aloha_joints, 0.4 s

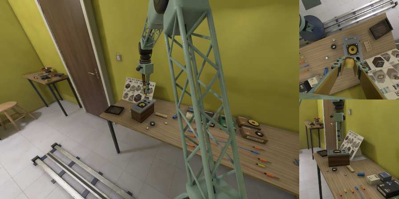R joints 9 30 89 0 61 -110, 822 -121 308, 0 0 -100, 98 19 0, 30. Torso joints 31. Base. Head -24 32. Camera 62 174 722, 77 -34 -54, -40 -92 0
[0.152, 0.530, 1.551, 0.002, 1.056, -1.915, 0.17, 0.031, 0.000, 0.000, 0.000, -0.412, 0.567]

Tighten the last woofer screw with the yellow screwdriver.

[0.150, 0.538, 1.545, -0.001, 1.057, -1.429, 0.13, 0.031, 0.000, 0.000, 0.000, -0.412, 0.567]
